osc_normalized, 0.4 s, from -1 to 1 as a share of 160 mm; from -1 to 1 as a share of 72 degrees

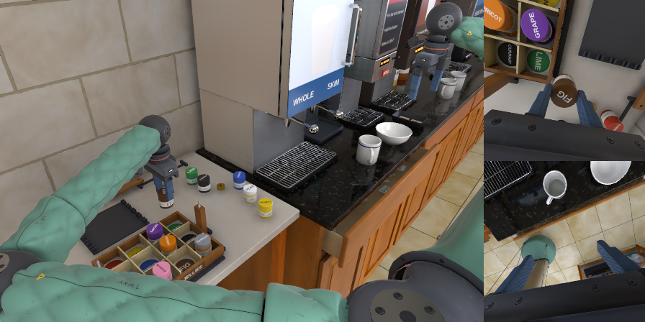R 507 -538 329, 0 0 -100, 0 -100 0, 110. L 810 233 98, 1 0 -100, 98 18 1, 43. Base. Camera 6 503 717, 70 -48 -53, -58 -82 -2

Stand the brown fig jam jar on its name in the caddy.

[0.003, -0.001, -0.002, 0.000, 0.000, 0.000, -1.00, -0.710, 0.127, 0.127, 0.000, 0.000, 0.000, 0.35, 0.000, 0.000, 0.000]
